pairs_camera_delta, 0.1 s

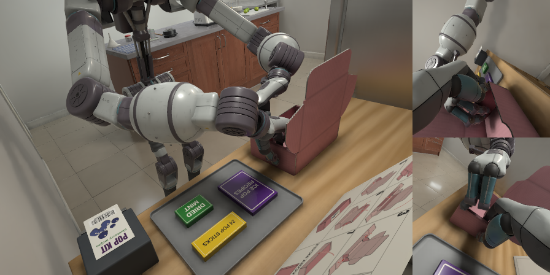R 197 55 694, 29 79 54, 72 -55 42, 4, tips 22 49 151, 29 73 154, 5 73 155. L 167 2 712, 17 99 -1, 84 -14 52, 0, tips 47 -82 123, 30 -54 80, 8 -50 80. Base. Camera 1363, -14 -83 -54

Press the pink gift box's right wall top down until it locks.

R: position x=+0 y=+0 z=-1 rotation rx=+0.1 ry=+0.0 rz=+0.0 grip=-4 thumb thumb_x=+3 thumb_y=+23 thumb_z=-9 index index_x=-1 index_y=-14 index_z=-5 middle middle_x=+0 middle_y=-8 middle_z=-3 | L: position x=+5 y=+13 z=+10 rotation rx=-0.1 ry=+0.3 rz=-0.5 thumb thumb_x=-3 thumb_y=+3 thumb_z=+5 index index_x=-1 index_y=+0 index_z=+0 middle middle_x=+0 middle_y=+0 middle_z=+0 | base forward=+0 left=+0 turn_left=+0.0
